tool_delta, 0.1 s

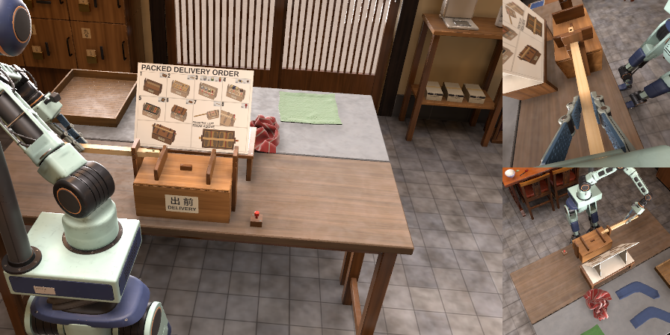R -531 916 1398, 61 79 -5, -7 -1 -100, 23. Base. Camera 1931, 3 58 82, 100 -5 0

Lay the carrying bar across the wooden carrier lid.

R535500527500500500477 B500500500
